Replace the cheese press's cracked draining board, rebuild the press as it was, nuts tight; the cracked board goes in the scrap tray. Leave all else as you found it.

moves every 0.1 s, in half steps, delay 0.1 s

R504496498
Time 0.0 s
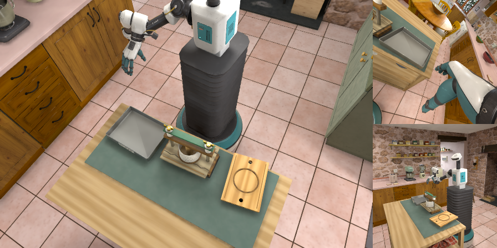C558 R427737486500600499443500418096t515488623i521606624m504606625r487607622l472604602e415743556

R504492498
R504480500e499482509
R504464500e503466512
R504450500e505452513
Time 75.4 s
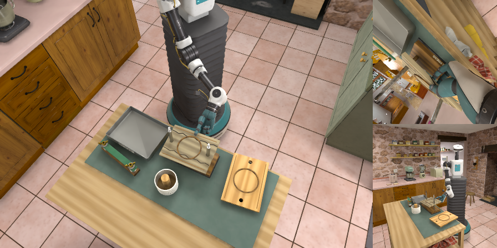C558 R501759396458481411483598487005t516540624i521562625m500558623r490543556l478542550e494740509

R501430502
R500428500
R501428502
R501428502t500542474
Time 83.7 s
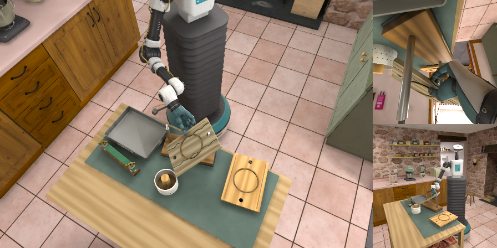C558 R491754392527481406552585498014t515529625i524558626m506558625r490540566l479539560e441741513

Rt503527490i498490495m499490494r500500497l500500498
Rt504537483i497486493m499487492l501500497
Rt504532485i497485493m499487493r500500497
Rt504532485i497484493m499486493r500500497l501500497
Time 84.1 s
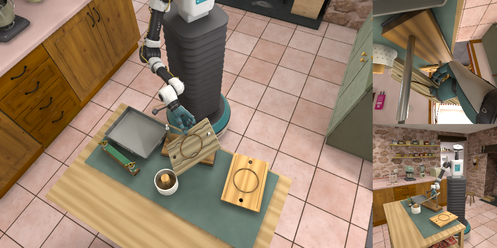C558 R491754392527482406552585498006t515535623i523556624m506556623r490540563l480539557e441741513

Rr500500497
Rr500500497l500500498
Rr500500497l500500498
hold
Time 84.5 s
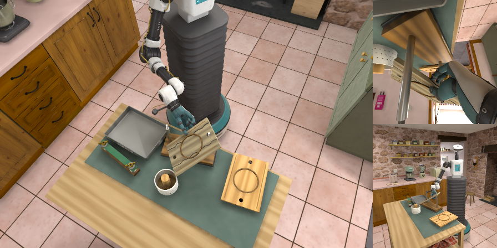C558 R491754392527482406552585498006t515535623i524556624m504556624r491540559l479539554e441741513

Rr499501498l500501498
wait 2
R501496502496504502500r500501499l500501499
R498494501490508502500
R498492501487510505500
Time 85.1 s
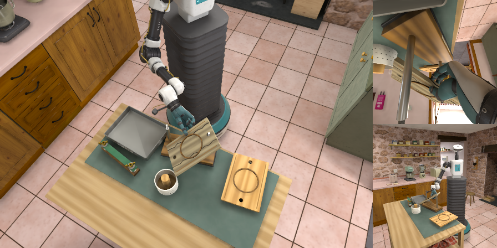C558 R490754392525479406552586495006t515535623i524556624m504555623r490541557l478541552e442742514

R496486502485508511500i496484492r500502499l500501499
R494480502486506514500
R492474501486506519500
R490470502488506522500
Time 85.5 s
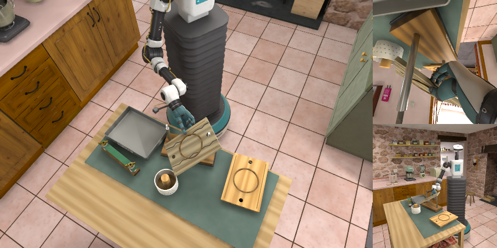C558 R489752392523474406545588487006t515534624i524555624m504555623r490543556l478542551e444744516

R492466501489504526500i496485494m501488494
R494464500491502525500
R494462500492502527500
R494464500493502525500t503531485i497487494m499489494
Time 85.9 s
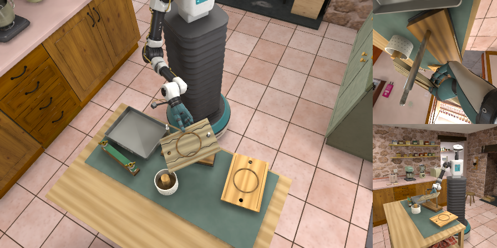C558 R487746392527473407526594480007t516533624i523555624m507556623r490543556l478542551e444743515

R496466502493500525500t502530486m498490495
R498470501496500521500t502529487i498488495
R501472502497500519500t503531486i499487494m499489495
R501478502497500514500t504533484i498485493m500488494
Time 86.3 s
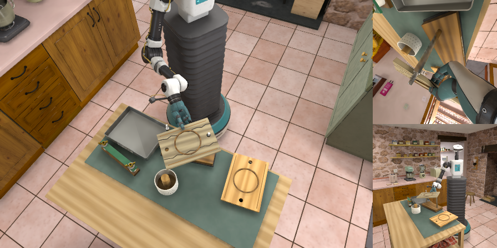C558 R486741391530475408513597478007t515534624i522555624m505556623r490543556l478542551e444743514

R503484501497500510500
hold
hold
Rt504534483m499487494
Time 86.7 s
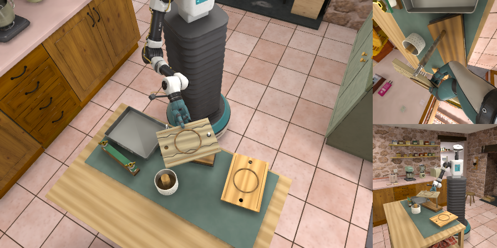C558 R487739391532477408507597478007t515534624i521555624m506556623r490543556l478542551e444743513

hold
hold
hold
R502494504
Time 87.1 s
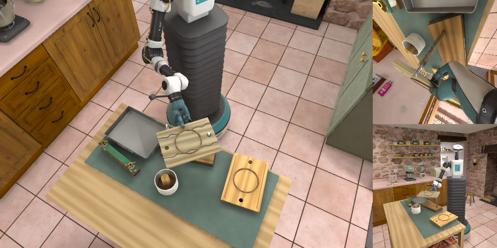C558 R487739391532477408507597478007t515534624i521555624m506556623r490543556l478542551e444743513

hold
hold
R502494504
hold
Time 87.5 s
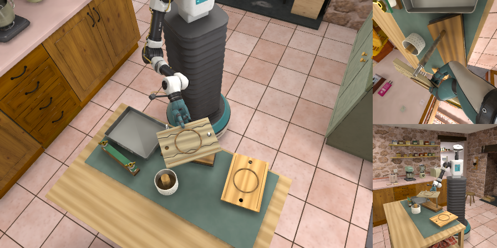C558 R487739392532477408507597478007t515534624i521555624m506556623r490543556l478542551e444743513

hold
R502484504496500500500
R500474504493500499500
R500466506491500499500
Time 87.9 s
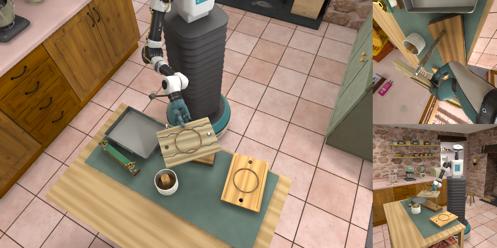C558 R487737392531475408508597476007t515534624i521556624m506556623r490543556l478542551e444742514

R500464506491500499500
R502460504493500499500
R501456502
R501454502
